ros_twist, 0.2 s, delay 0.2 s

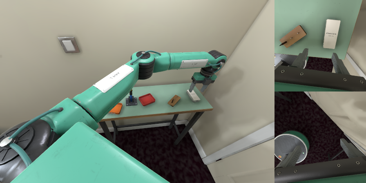R 381 -579 146, 0 0 -100, 0 -100 0, 110. L 715 -62 109, -2 1 -100, 52 -85 -2, 66. Head 30 44. Camera 126 38 544, 62 36 -70, 50 -87 0

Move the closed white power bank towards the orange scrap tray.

right_twist: {linear: {x: 0.000, y: 0.000, z: 0.000}, angular: {x: 0.00, y: 0.00, z: 0.00}}
right_gripper: {position: 0.110}
left_twist: {linear: {x: 0.020, y: -0.012, z: -0.027}, angular: {x: 0.00, y: -0.01, z: 0.11}}
left_gripper: {position: 0.066}
head: {pan: 0.00, tilt: 0.00}
